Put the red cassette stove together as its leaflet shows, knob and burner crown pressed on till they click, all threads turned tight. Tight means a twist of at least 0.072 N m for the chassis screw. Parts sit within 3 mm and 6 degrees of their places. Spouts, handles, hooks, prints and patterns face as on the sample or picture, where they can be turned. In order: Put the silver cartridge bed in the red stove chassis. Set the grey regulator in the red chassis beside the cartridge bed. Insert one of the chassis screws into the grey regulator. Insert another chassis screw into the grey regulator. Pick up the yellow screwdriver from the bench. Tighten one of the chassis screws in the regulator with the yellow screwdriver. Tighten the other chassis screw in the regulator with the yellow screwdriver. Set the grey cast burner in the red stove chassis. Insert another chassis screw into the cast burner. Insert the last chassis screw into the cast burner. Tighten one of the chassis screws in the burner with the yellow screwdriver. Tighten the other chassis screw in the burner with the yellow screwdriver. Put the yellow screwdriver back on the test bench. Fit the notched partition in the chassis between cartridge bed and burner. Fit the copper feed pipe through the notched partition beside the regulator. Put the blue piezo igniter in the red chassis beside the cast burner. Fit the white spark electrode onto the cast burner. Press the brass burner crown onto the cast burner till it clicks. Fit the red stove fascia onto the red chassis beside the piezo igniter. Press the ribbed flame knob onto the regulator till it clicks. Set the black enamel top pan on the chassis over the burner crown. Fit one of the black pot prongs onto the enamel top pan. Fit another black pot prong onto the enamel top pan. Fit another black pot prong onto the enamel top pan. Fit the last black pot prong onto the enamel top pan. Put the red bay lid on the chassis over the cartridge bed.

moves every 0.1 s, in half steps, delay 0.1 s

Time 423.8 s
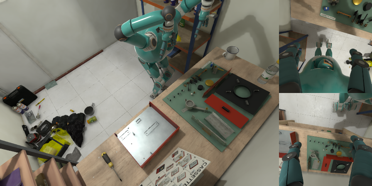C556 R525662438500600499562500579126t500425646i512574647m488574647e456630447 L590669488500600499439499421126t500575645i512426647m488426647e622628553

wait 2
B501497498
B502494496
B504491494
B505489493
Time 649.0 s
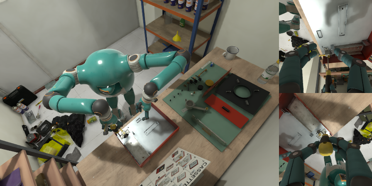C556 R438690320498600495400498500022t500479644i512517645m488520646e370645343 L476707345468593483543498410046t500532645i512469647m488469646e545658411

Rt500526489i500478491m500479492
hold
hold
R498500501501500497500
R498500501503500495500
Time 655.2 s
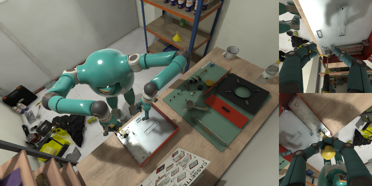C556 R438692319500600498400500497010t500487644i512505645m488525647e368645342 L476707345468593483543498410046t500532645i512469647m488469646e545658411

R500508500500514500500i500501500m500459478
R500504500500526500500
R498502501498540501500
R499500503498568501500
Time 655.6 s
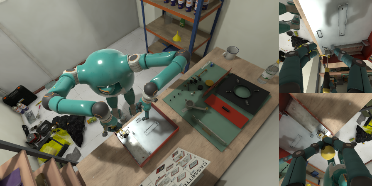C556 R438693319499600497401500516011t500487644i512505645m488525647e368645342 L476707345468593483543498410046t500532645i512469647m488469646e545658411

R499500503500596500500
R499500503500608500500t500522488i500499500m500458477
R501500502498610501500t500526486i500496499m500456475
R501500502498610501500t500529482i500493497m500453472
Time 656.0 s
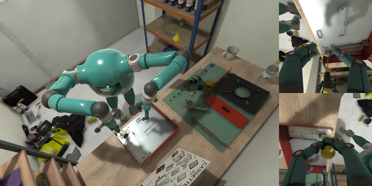C556 R437693320498600499440500580010t500487644i512504645m488525647e369642344 L476707345468593483543498410046t500532645i512469647m488469646e545658411

R501500504498610501500t500531481i500492497m500452471e507478515
R501500502498610501500m500452470
R503500501498610501500i500497499
R503500501500610500500i500501500
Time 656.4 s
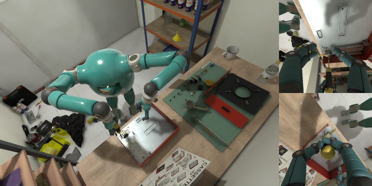C556 R438693321497600501519500598007t500487643i512500643m488525647e371638347 L476707345468593483543498410046t500532645i512469647m488469646e545658411

R503500501497610499500
R503500501498610501500e506476519
R502500499498602501500
R502500499498564501500
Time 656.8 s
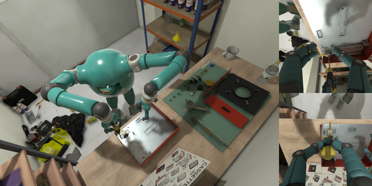C556 R438693321499600502584500554008t500487643i512501643m488525647e372634350 L476707345468593483543498410046t500532645i512469647m488469646e545658411

R500500500500522500500
Rt500529483i500502502m500453472
Rt500524487i500507503m500456475
R500500500500500500500t500521490i500510504m500458478
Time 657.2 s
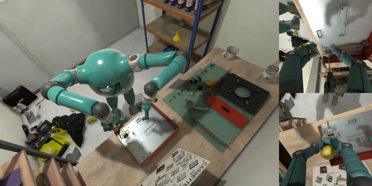C556 R438693321499600503589499545008t500487643i512502644m488525647e372633351 L476707345468593483543498410046t500532645i512469647m488469646e545658411

Ri500509503
R500500500500498500500i500504502m500459479
R498498501500492500500i500497499m500460479
R500494500500486500500t500521489i500494498
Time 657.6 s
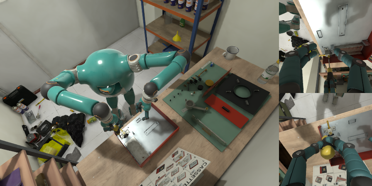C556 R438693321499600502588500547012t500486644i512508647m488524647e372633351 L476707345468593483543498410046t500532645i512469647m488469646e545658411

R500488500500482500500
R500486500500474500500t500522489i500498499
R498490501502442499500
R498496501502408499500
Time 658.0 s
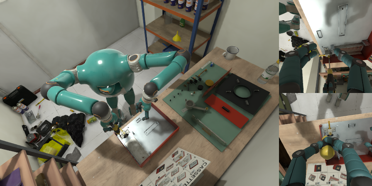C556 R438690321499600502572499569011t500486644i512506646m488524647e372634350 L476707345468593483543498410046t500532645i512469647m488469646e545658411

R497498499502392499500t500524488i500498499m500459478
R497498499500388500500t500527484i500495497m500456475
R497500497500386500500t500531482i500491496m500454473
R497500497502386499500t500532480m500453471
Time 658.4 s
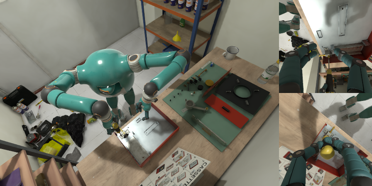C556 R437690321497600500497500600010t500486644i512504645m488524647e371638347 L476707345468593483543498410046t500532645i512469647m488469646e545658411

R499500498502388499500i500494498e496516489
R501500497502388499500i500499500
R501500497500388500500i500502501
R499498498500396500500
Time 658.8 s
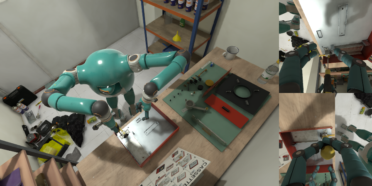C556 R438690320498600498423500564008t500487644i512501644m488524647e369642344 L476707345468593483543498410046t500532645i512469647m488469646e545658411

R499498498500434500500
Ri500499500m500452471
Rt500529483i500501501m500453473
Rt500524487i500507503m500457476
